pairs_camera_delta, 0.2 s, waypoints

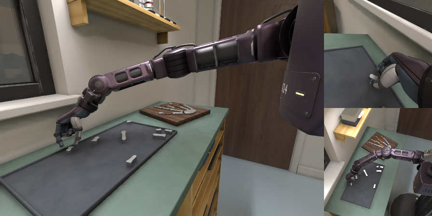R -287 107 472, 5 100 -8, -100 4 -7, 17, tips 13 19 104, 13 60 105, 6 37 62, -9 34 55, -18 33 50. Base. Camera 260, -2 -96 -26

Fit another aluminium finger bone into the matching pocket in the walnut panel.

position x=+0 y=+8 z=+2 rotation rx=+0.0 ry=+0.1 rz=+0.0 grip=-3 thumb thumb_x=+0 thumb_y=+3 thumb_z=+0 index index_x=+0 index_y=-3 index_z=+0 middle middle_x=+0 middle_y=+0 middle_z=+0 ring ring_x=+0 ring_y=+0 ring_z=-1 little little_x=+0 little_y=+0 little_z=+0 | base forward=+0 left=+0 turn_left=+0.0
